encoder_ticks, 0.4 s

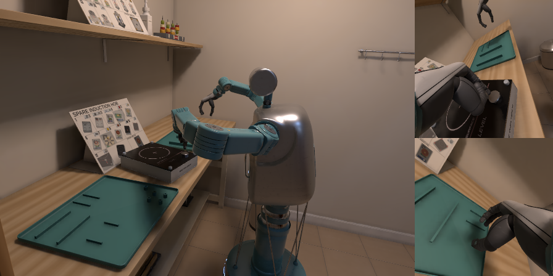R joints 135 71 -98 122 78 -85 61, 502 -319 172, 0 0 -100, 99 -17 0, 46, tips 15 17 124, 24 78 126, 6 78 125. L joints 130 66 -108 123 113 -46 -6, 455 166 117, -4 -17 -98, -52 84 -12, 0, tips 21 -44 80, 17 -47 124, 6 -44 75. Torso joints 195. Base. Camera 57 1163 529, 26 -91 -32, -95 -30 6
3583,2850,937,3437,2939,1081,2739,46,15,17,124,24,78,126,6,78,125,3527,2801,819,3444,3338,1519,1982,0,21,-44,80,17,-47,124,6,-44,75,195,0,0,2048

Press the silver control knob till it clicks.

3583,2850,937,3437,2938,1081,2739,46,15,17,124,24,77,126,6,77,125,3514,2806,813,3454,3321,1533,1984,0,21,-44,80,17,-48,124,6,-44,75,195,0,0,2048
